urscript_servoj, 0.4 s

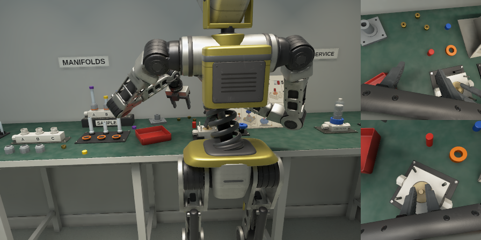R joints 24 19 -57 117 -162 81 25, 380 19 69, 42 35 -84, 65 -76 0, 19. L joints 34 39 -41 120 -141 86 30, 465 146 146, 48 -19 -85, -38 -93 0, 69. Torso joints 480. Base. Camera -751 155 451, 95 0 -30, -1 -100 -3
servoj([0.4144, 0.3279, -1.0013, 2.0375, -2.8278, 1.4209, 0.4353]) # right
rq_move(210) # right
servoj([0.5947, 0.6777, -0.7231, 2.0889, -2.4641, 1.5011, 0.5267]) # left
rq_move(95) # left
set_torso([0.480])
set_base([0.000, 0.000, 0.0000])

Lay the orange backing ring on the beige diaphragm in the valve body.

servoj([0.3947, 0.4546, -0.8627, 2.1856, -2.7662, 1.5477, 0.5319]) # right
rq_move(164) # right
servoj([0.6727, 0.4625, -0.8912, 1.7850, -2.4485, 1.2967, 0.2308]) # left
set_base([0.000, 0.000, 0.0002])
